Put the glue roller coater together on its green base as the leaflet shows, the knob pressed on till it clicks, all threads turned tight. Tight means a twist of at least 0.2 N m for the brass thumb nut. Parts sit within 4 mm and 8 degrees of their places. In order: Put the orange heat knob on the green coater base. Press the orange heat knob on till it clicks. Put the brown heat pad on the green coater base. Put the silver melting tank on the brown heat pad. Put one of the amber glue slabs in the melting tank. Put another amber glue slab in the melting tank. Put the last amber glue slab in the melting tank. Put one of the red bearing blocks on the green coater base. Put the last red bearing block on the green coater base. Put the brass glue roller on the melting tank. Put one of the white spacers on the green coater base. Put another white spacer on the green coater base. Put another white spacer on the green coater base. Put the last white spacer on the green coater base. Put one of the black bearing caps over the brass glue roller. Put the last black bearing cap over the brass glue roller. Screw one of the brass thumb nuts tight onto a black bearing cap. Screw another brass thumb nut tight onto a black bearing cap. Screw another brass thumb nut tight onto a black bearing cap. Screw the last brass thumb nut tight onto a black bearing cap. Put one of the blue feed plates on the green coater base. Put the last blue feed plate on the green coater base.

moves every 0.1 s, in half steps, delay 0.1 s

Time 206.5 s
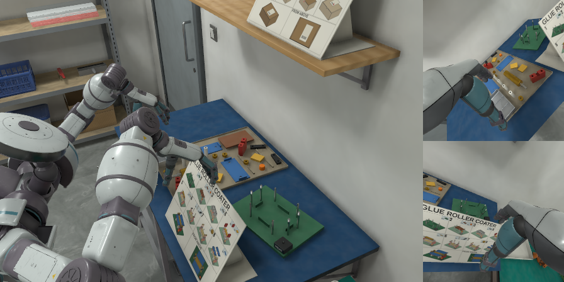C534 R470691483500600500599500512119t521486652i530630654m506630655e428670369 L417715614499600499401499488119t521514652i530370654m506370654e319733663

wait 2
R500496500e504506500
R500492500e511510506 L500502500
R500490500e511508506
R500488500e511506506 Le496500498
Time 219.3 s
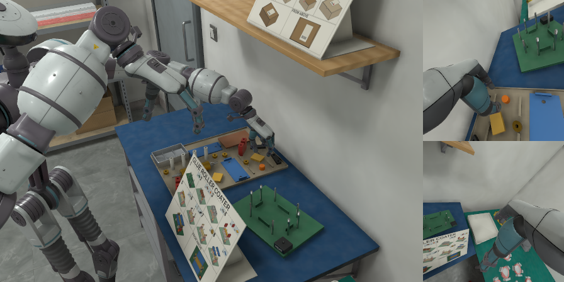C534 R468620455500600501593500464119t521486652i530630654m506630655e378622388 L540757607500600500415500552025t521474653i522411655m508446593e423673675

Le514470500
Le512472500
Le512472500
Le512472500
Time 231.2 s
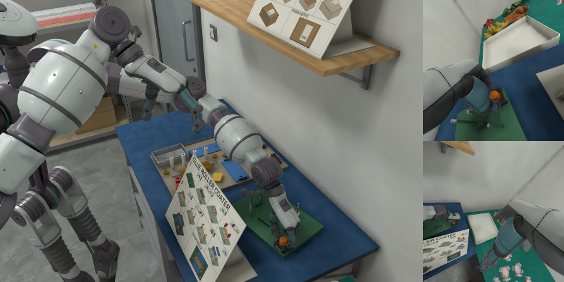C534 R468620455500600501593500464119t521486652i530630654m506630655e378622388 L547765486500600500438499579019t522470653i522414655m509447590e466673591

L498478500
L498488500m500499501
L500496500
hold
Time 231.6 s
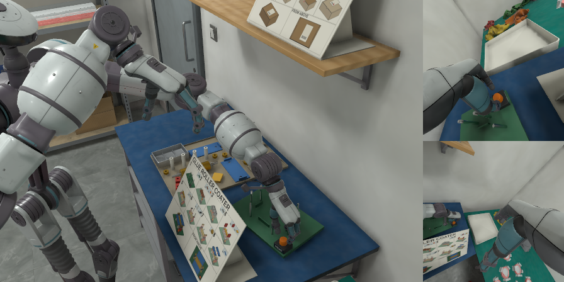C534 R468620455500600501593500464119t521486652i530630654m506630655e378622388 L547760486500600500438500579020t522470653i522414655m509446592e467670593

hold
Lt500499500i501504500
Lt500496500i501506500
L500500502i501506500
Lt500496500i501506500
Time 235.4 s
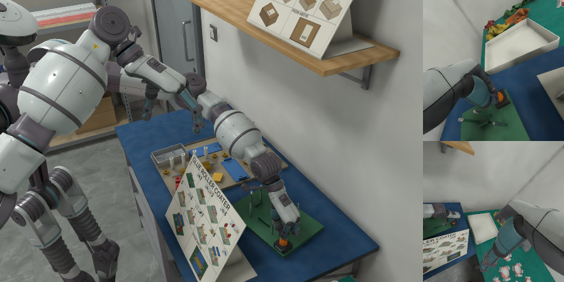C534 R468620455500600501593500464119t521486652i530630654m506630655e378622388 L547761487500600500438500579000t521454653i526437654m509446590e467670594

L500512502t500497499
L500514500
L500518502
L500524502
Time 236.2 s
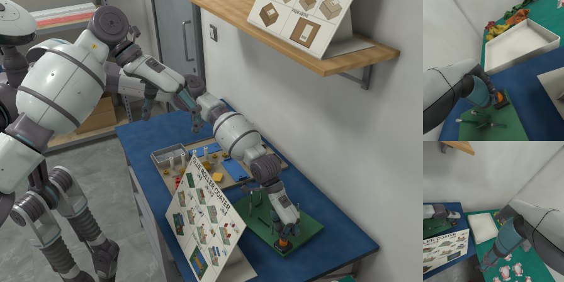C534 R467620455500600501593500464119t521486652i530630654m506630655e378622388 L548762486501600499438502579000t520454653i526440653m509446589e466672593

L496548506t504473490i504519491m500500497
Lt507458479i508535479m500500497
Lm500500496
hold
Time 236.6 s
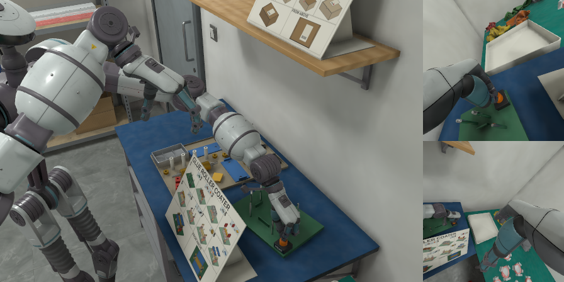C534 R467620455500600501593500464119t521486652i530630654m506630655e378623388 L548762486502600498438503579000t519451653i526439654m509446584e466673593

Lt508459480i508538478m500499497
L496544508t508460480i508537478
L498512506t505478491i503518491m500500502
L500474504t503514501i498477503m500500507
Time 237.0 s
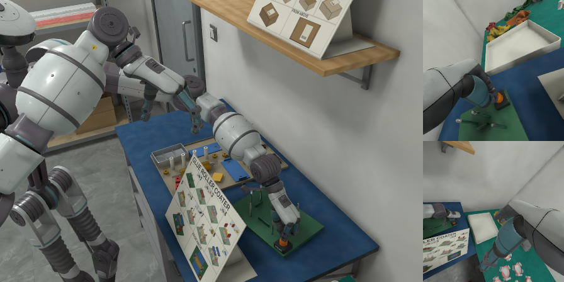C534 R467620455500600501593500464119t521486652i530630654m506630655e378623387 L548762486501600498438503579000t519451653i526440654m509445580e466673593

L500440500t503535502i495452501m500500507e510458514
L504414496t502543501i496453500m500500508e508448512
L500438500t500532500i497472498m500500506
Lm500500505
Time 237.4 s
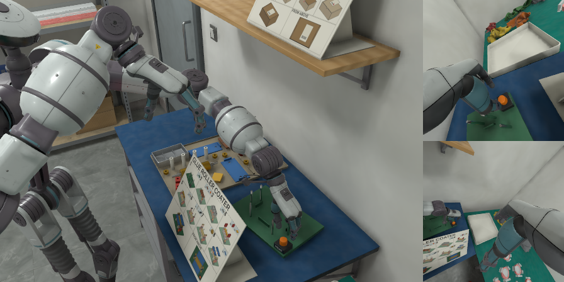C534 R469619455500600501593500464119t521486652i530630654m506630655e378622387 L549751486501600500438501579038t522480654i523397656m509445588e468666597

hold
hold
hold
hold
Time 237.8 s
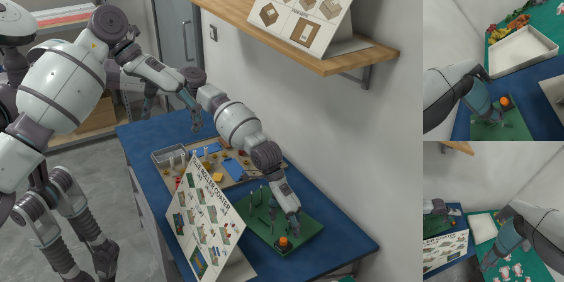C534 R468619455500600501593500464119t521486652i530630654m506630655e378622388 L548749486501600500438500579058t521495654i522389655m509445593e468665597

L494504502
L494508502
hold
hold
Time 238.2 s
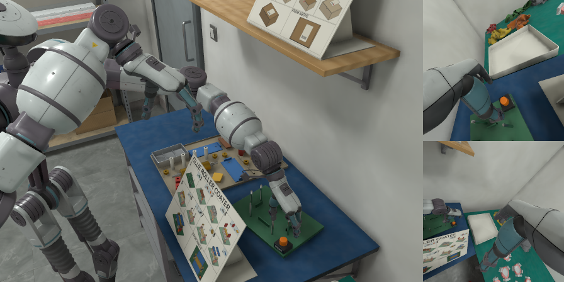C534 R468619455501600501593500464119t521486652i530630654m506630655e378622388 L548749487501600500438500579058t521496654i522389655m509445593e468665597

hold
hold
hold
Lt500502500i501496500m499500506
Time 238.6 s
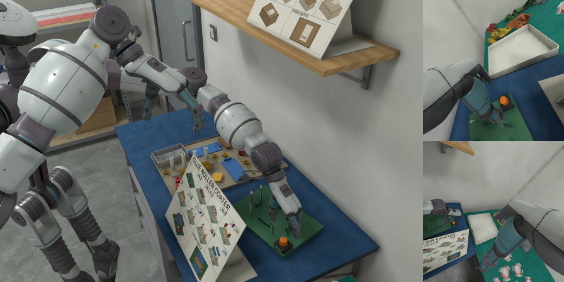C534 R468619455500600501593500464119t521486652i530630654m506630655e378622388 L548750486501600500438500579058t521496654i522389655m509445593e468665597

Lt500508500i504490500m498495527
Lt500514499i506488500m497468551
Lt500515498i507487499m499438551
Li503491498m500433529
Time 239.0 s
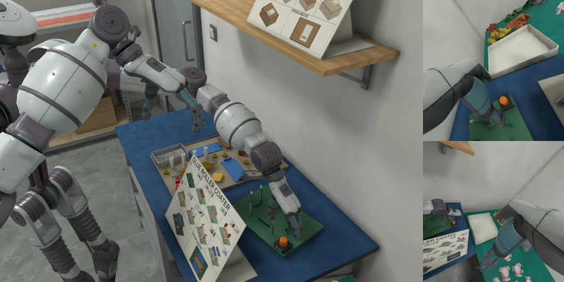C534 R468619455500600501593500464119t521486652i530630654m506630655e378622388 L548750487501600500438500579075t521504654i526379655m507438626e468665597

Li502495499m499463507
Lm499482500
Lm499493499
hold
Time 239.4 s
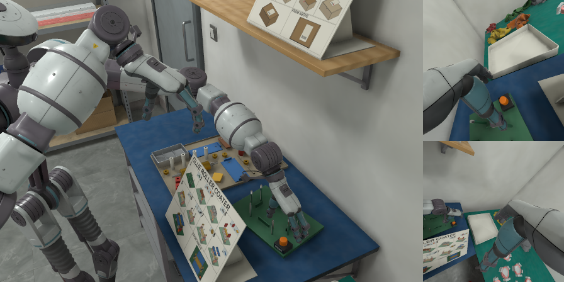C534 R468619455500600501593500464119t521486652i530630654m506630655e378622388 L548750487501600500438500579119t521514652i530370653m506375655e468665597

hold
hold
hold
hold
L498490514t500493501i500506501m500503500
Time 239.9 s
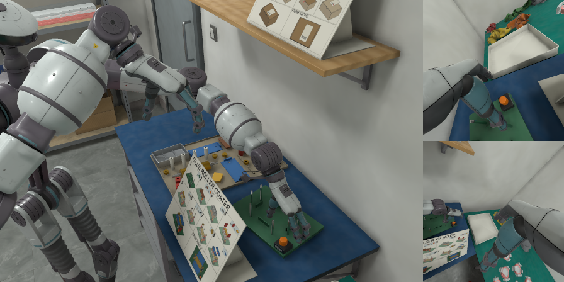C534 R468620455500600501593500464119t521486652i530630654m506630655e378622388 L548750487501600500438500579119t521514652i530370653m506370654e468665597

L494482534500502500500t500489501i500509501m500507500
L490484566t500488501i500510501m500510501
L481496594500504502500t500489500i500510500m500511500e487488592
L479502616500504502500t500494500i500505500m500511500e479488606
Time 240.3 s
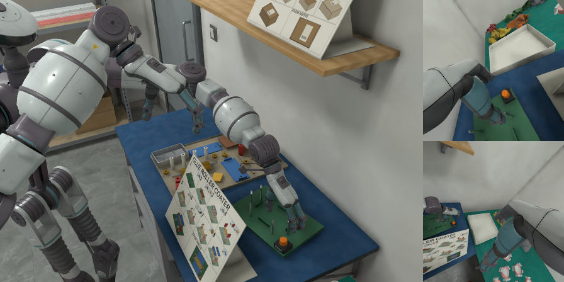C534 R468620455500600501593500464119t521486652i530630654m506630655e378622388 L546747496501600501439500580101t521501653i530381655m506379655e467664605

L479500624500504502500t500496500i500504500m500505500e471490612
L479498626500504502500t500498500i500504500m500504500e463490612
L475502626500504502500t500495500i500502500m500501500e459492606
L477502626500506502500t500491500i500504500m500502500e455490602
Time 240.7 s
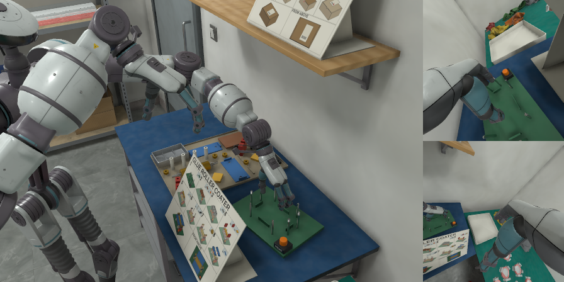C534 R468620455500600501593500464119t521486652i530630654m506630655e378622387 L541747523501600500442500581088t522495653i530388655m506387654e461661628

L477502628500506502500t500499500i500501500e451488596
L477504628500504502500t500503500m500502500e449490592
L479500628500504502500t500505500m500501500e447488586
L477504628500506502500e445488580
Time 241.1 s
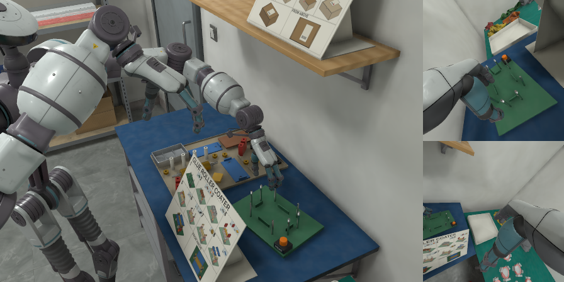C534 R468620455500600501593500464119t521486652i530630654m506630655e378622387 L536747550501600500445501584084t521493653i530389655m506389654e451659650

L477500626500506502500
L477500626500504502500
L477502626500504502500
L479500624500506502500
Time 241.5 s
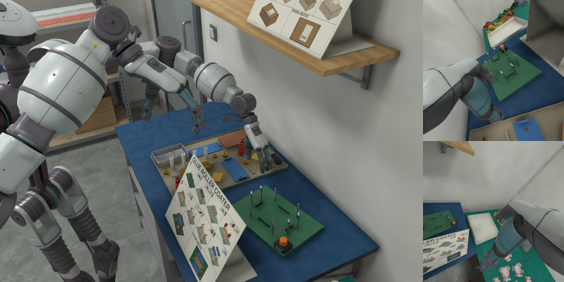C534 R468620455500600501593500464119t521486652i530630654m506630655e378622388 L530747578500600500448500586085t521495653i530389655m506389654e438656667

L479502626502506502500
L479502626502506500500e448478548
L479500626500504500500e450476544
L479500624500504502500e450478540
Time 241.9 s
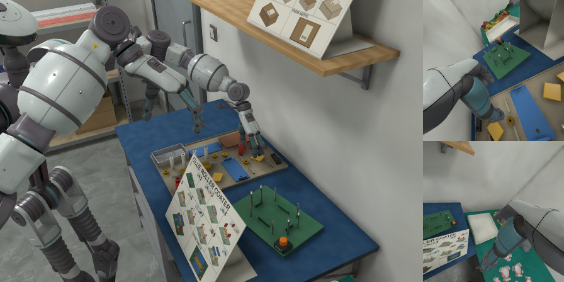C534 R468620455500600501593500464119t521486652i530630654m506630655e378622388 L525747605501600500452500588086t521495653i530389655m506389654e425653679

L475504626500504502500e458482534
L477502624500504502500
L479500624502504502500
L479500620502504500500
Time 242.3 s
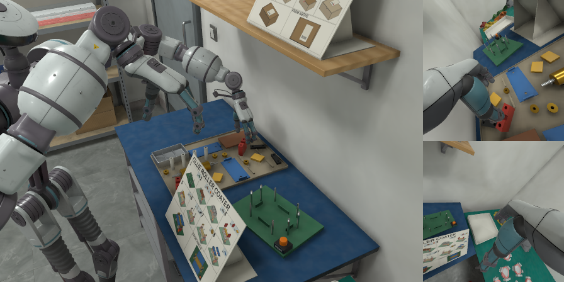C534 R468620455500600501593500464119t521486652i530630654m506630655e378622387 L520747632500600499455501589086t521495653i530389655m506389654e415648687

L479504616502504500500
L481510602500504502500
L485514586
L489524568
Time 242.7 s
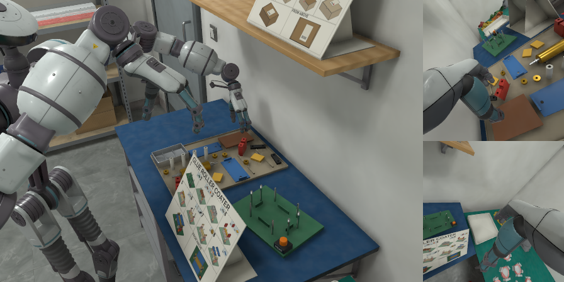C534 R468620455500600501593500464119t521486652i530630654m506630655e378622387 L515748656500600499458501591086t521495653i530389655m506389654e408645691

L494528550
L496528530
L498524514502502500500
L498516504
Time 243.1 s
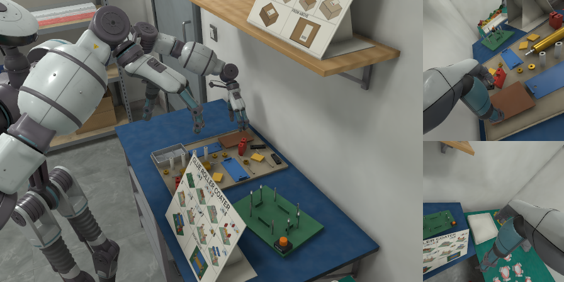C534 R468620455500600501593500464119t521486652i530630654m506630655e378622387 L514754665500600499458500591086t521495653i530389655m506389654e409646691

hold
hold
hold
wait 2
L502496500
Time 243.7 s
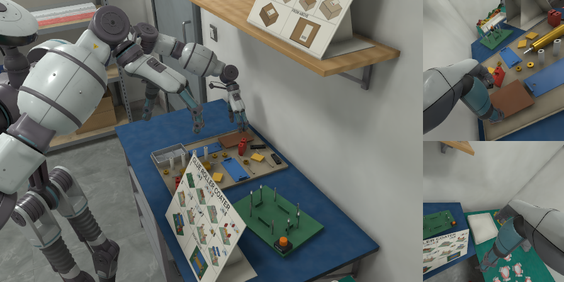C534 R468620455500600501593500464119t521486652i530630654m506630655e378622387 L514755666500600500459500591086t521495653i530389655m506389654e409647690

hold
hold
L500500498
hold
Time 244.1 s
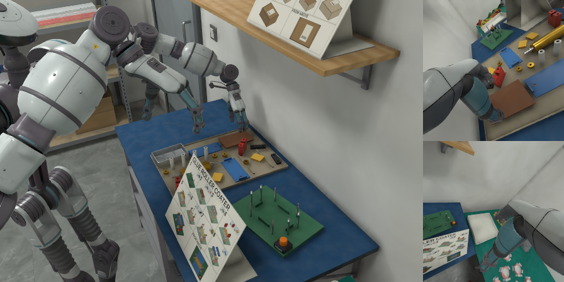C534 R468620455500600501593500464119t521486652i530630654m506630655e378622387 L514754665500600500459500591086t521495653i530389655m506389654e409647690

L500500500
L500512500
L500532500500498500500
L500552498
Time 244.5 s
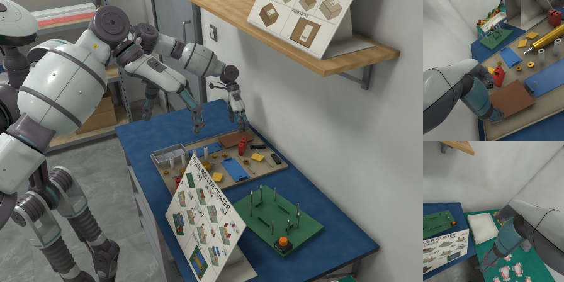C534 R468620455500600501593500464119t521486652i530630654m506630655e378622387 L514756665500600500459500591086t521495653i530389655m506389654e409647690

L500564500
L498564498
L500548500
L500528500
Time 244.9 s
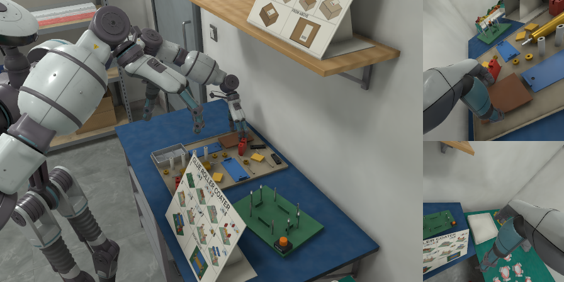C534 R468620455500600501593500464119t521486652i530630654m506630655e378622387 L514769665499600500458500591086t521495653i530389655m506389654e413653687

hold
L500502500
hold
hold
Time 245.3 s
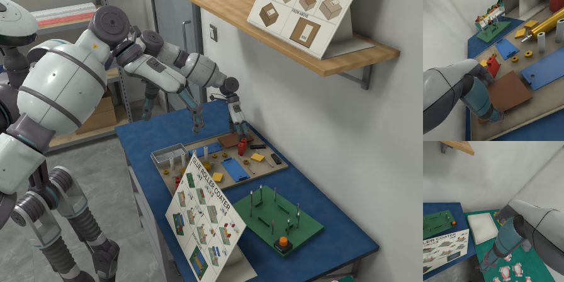C534 R468620455500600501593500464119t521486652i530630654m506630655e378622387 L514771665500600500458500591086t521495653i530389655m506389654e414655686

Lt500496500i500503500m500504500
L500504500t500492500i500507500m500507500
Lt500489500i500510500m500505500
Lt500490500i500510500m500499500
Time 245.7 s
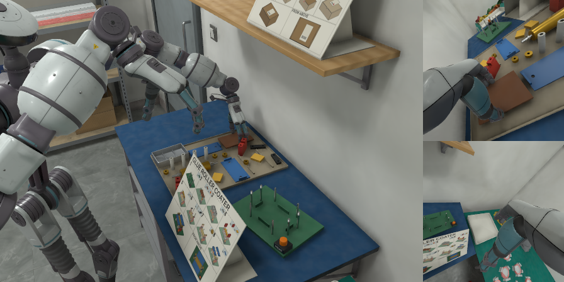C534 R468620455500600501593500464119t521486652i530630654m506630655e378622387 L514771665500600500458500591078t521491653i530394655m506391654e414655686

Lt500494500i500502500m500502500
Lt501485500i500508500m500506500
L500504500500500500500t501478498i500513499m500509499
hold
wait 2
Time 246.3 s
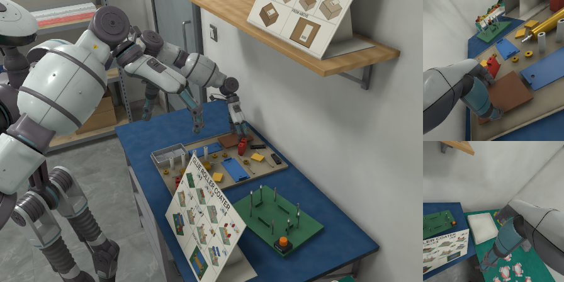C534 R468620455500600501593500464119t521486652i530630654m506630655e378622387 L514771665500600500458500591074t521488653i530395655m506391654e414655686

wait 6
L500500500
L500490500
L500468500
L500444500
L500422502
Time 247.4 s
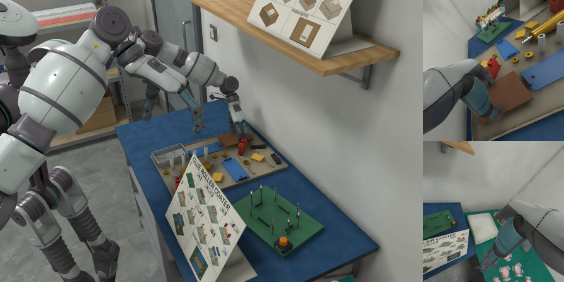C534 R468620455500600501593500464119t521486652i530630654m506630655e378622387 L514769665500600500458500591074t521488653i530395655m506391654e413653687

L498412498
L502408486500498500500
L506414470500494500500
L512434442500484500500
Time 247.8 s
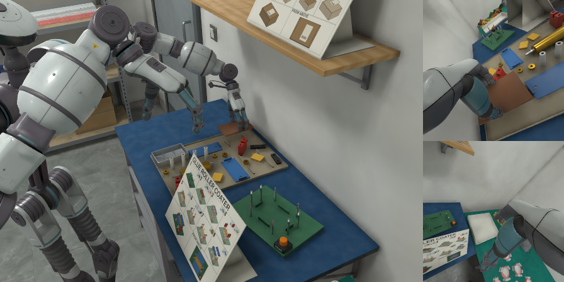C534 R468620455500600501593500464119t521486652i530630654m506630655e378622388 L514751664500600500457500590074t521488653i530395655m506391654e407645691

L517458416500474500500
L521480394498466500500
L521492388498462500500
L519500392498462500500
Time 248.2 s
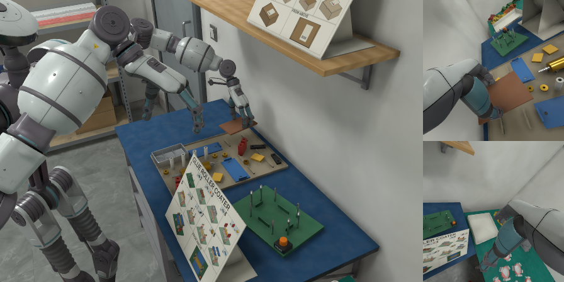C534 R468620455500600501593500464119t521486652i530630654m506630655e378622388 L518741647500600501442500581074t521488653i530395655m506391654e405642693

L519498402500464500500
L517500410500466498500
L515500414498468498500e528508484
L513500416498468500500
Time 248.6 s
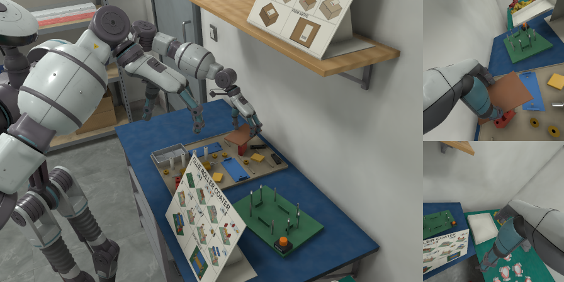C534 R468620455500600501593500464119t521486652i530630654m506630655e378622388 L522740626500600501422499562074t521488653i530395655m506391654e409645691

L517498408498464500500
L519500402500462500500
L519502402500458500500e548548462
L521500394500454498500e556560450
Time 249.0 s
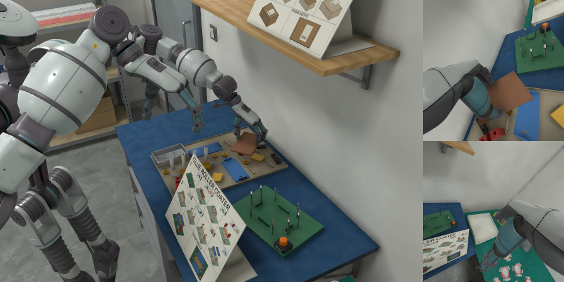C534 R468620455500600501593500464119t521486652i530630654m506630655e378622388 L525740608499600500409499540074t520488653i530395655m506391654e417648685

L521502384500450498500
L525498374500448498500
L525502372502446500500
L525504370502446500500
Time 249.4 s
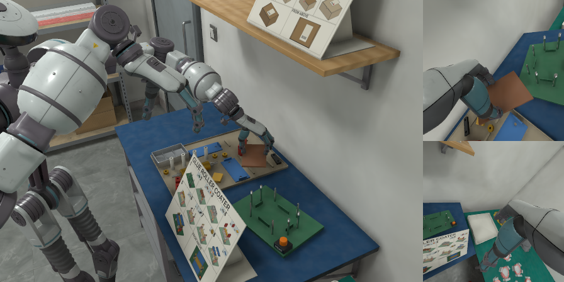C534 R468619455500600501593500464119t521486652i530630654m506630655e378622388 L531740583500600499400500505074t520488653i530395655m506391654e431661672

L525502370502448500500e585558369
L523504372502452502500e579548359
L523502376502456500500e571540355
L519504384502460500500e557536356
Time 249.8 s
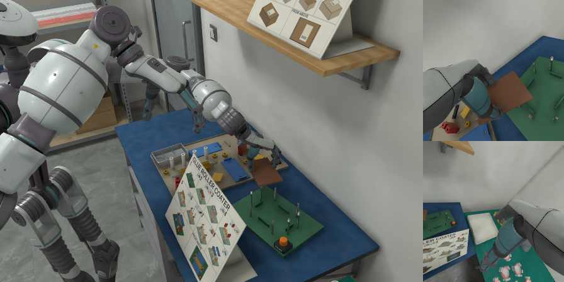C534 R468620455500600501593500464119t521486652i530630654m506630655e378622388 L537740555500600500406500467074t521488653i530395655m506391654e449673645

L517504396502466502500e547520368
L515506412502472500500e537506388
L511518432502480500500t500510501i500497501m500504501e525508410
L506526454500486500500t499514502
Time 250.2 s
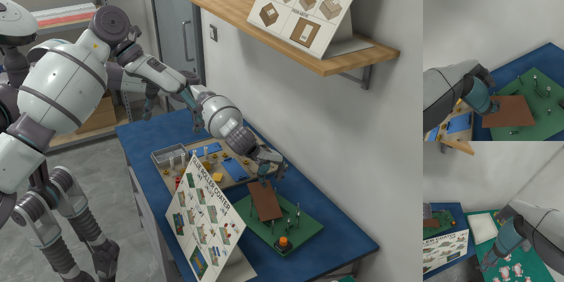C534 R468620455500600501593500464119t521486652i530630654m506630655e378622388 L541740533500600500418501443044t522468651i529407654m506399653e460678617

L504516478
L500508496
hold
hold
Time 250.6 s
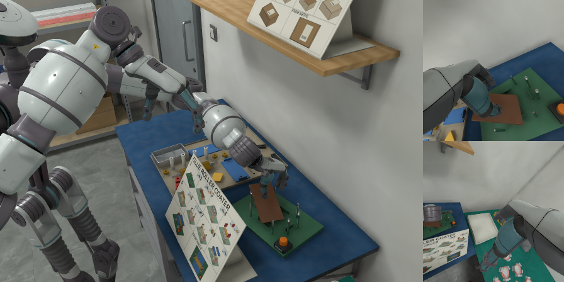C534 R468620455500600501593500464119t521486652i530630654m506630655e378622388 L542744526500600501421501438059t521481653i530403655m506402654e461680609

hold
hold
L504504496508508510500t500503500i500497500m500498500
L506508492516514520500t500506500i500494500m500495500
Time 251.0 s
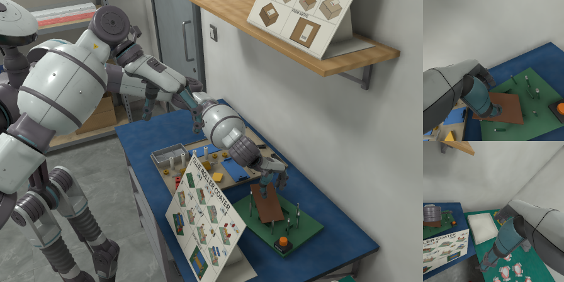C534 R468620455500600501593500464119t521486652i530630654m506630655e378622388 L542744527501600501421501438059t521481653i530403655m506402654e461680609

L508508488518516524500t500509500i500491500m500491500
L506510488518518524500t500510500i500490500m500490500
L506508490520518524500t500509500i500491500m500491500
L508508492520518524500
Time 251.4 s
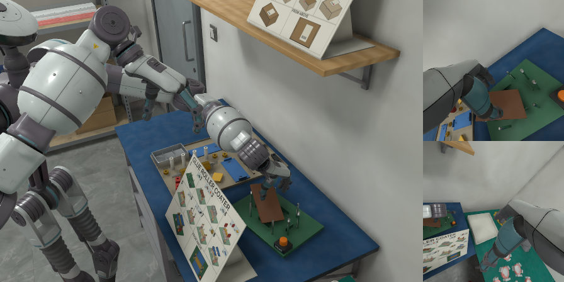C534 R468620455500600501593500464119t521486652i530630654m506630655e378622388 L542746525484598513415494448077t521490654i530393655m506393654e464678600

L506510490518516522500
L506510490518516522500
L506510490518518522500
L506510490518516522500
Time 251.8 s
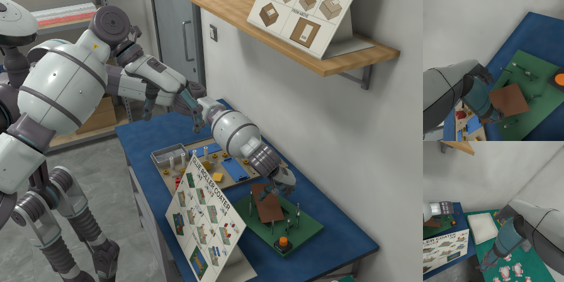C534 R468620455500600501593500464119t521486652i530630654m506630655e378622388 L543747524470591530411484457088t521496653i530388655m506388654e466675587

L502506492512510514500
L500502496
L500500502
hold
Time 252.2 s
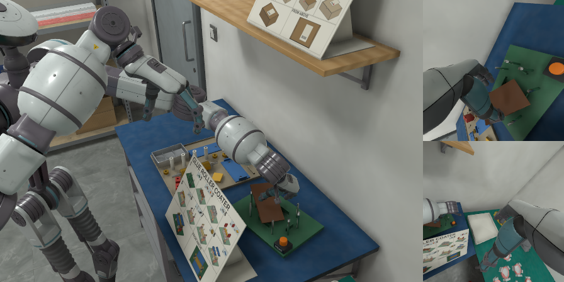C534 R468620455500600501593500464119t521486652i530630654m506630655e378622388 L544749523463584540410478463088t521496653i530388655m506388654e466674578

hold
hold
hold
hold
